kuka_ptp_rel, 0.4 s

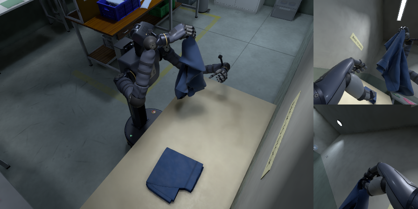R joints 112 26 -36 87 -93 63 -162, 457 -21 1543, 43 70 -57, 30 49 82, 0, tips 17 47 121, 21 60 125, 3 59 125, -12 54 122, -27 57 109. L joints 32 24 10 78 123 -87 -8, 530 233 1091, -33 -94 -8, -75 31 -59, 69, tips 15 -5 125, 21 -89 125, 4 -90 125, -12 -91 121, -28 -91 108. Torso joints 666. Base. Camera 931 -851 2147, -43 47 -77, 79 61 -7

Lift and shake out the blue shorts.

R: PTP_REL {A1 2.26, A2 -1.22, A3 -0.01, A4 -3.58, A5 0.73, A6 0.93, A7 -1.40}
L: PTP_REL {A1 -3.25, A2 0.47, A3 -1.61, A4 3.30, A5 1.84, A6 2.44, A7 13.57}
L: GRIP(63.6)
L: SET_thumb({thumb_x 0.0, thumb_y -2.3, thumb_z 0.0})
L: SET_index({index_x -0.6, index_y 2.5, index_z 0.0})
L: SET_middle({middle_x 0.0, middle_y 2.0, middle_z 0.0})
L: SET_ring({ring_x 0.0, ring_y 1.2, ring_z 0.0})
